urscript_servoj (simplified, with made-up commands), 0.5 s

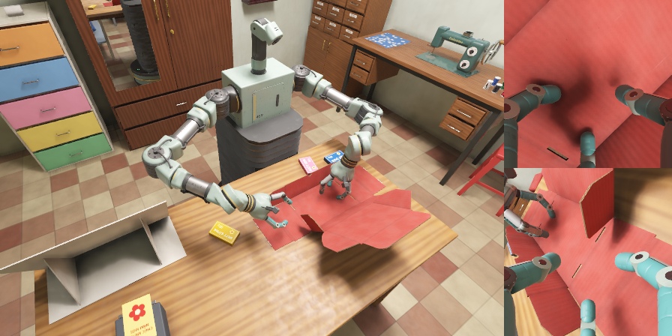R joints 84 64 -91 99 -63 54 -86, 519 -214 77, 21 78 -59, 5 -61 -79, 67, tips 0 -41 146, 36 21 147, -36 21 147. L joints 79 24 -75 91 -124 106 -72, 512 43 23, -6 -26 -96, -22 -94 26, 66, tips 0 41 146, 35 -21 146, -35 -21 146. Torso joints 224. Base. Camera 941 -612 876, -59 37 -71, 53 85 1
right: servoj([1.4661, 1.1198, -1.5954, 1.7357, -1.1044, 0.9477, -1.5058])
right: rq_move(136)
right: set_thumb([0.000, -0.041, 0.146])
right: set_index([0.036, 0.021, 0.147])
right: set_middle([-0.036, 0.021, 0.147])
left: servoj([1.3739, 0.4273, -1.3166, 1.5931, -2.1727, 1.8504, -1.2501])
left: rq_move(136)
left: set_thumb([0.000, 0.041, 0.146])
left: set_index([0.035, -0.021, 0.146])
left: set_middle([-0.035, -0.021, 0.146])
set_torso([0.224])
set_base([0.000, 0.000, 0.0000])

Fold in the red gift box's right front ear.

right: servoj([1.3323, 1.3102, -1.5199, 2.0052, -1.1744, 0.8102, -2.0609])
right: set_thumb([0.000, -0.042, 0.147])
right: set_index([0.036, 0.020, 0.146])
right: set_middle([-0.035, 0.020, 0.147])
left: servoj([1.3434, 0.4326, -1.3156, 1.5885, -2.1757, 1.8257, -1.2555])
left: rq_move(114)
left: set_thumb([0.000, 0.042, 0.146])
left: set_index([0.040, -0.028, 0.148])
left: set_middle([-0.041, -0.030, 0.149])
set_base([0.000, 0.000, -0.0001])
